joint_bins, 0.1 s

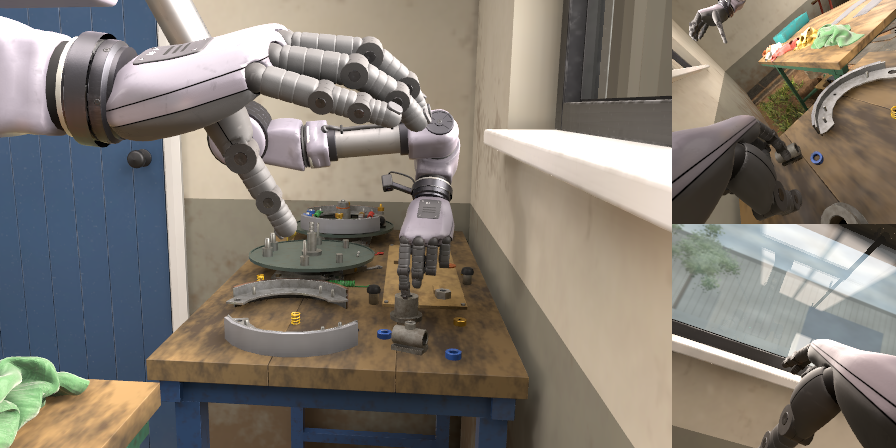R joints -37 8 140 6 -20 19, 381 -256 310, 70 26 -67, 71 -17 68, 96, tips 15 -12 123, 26 105 124, 5 106 125, -16 106 122, -40 102 103. L joints 17 15 78 51 -102 -97, 442 286 72, 0 0 -100, 18 98 0, 24, tips 15 -19 124, 23 -74 126, 5 -43 75, -11 -40 66, -27 -38 60. Torso joints 618. Base. Camera 419 -649 346, -10 98 -19, 99 11 0

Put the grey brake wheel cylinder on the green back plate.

128 128 128 129 128 127 255 128 128 128 128 128 128 128 128 128 128 128 128 128 128 128 128 128 128 128 128 128 65 128 128 128 128 128 128 128 128 128 128 128 128 128 128 128 128 128 111 128
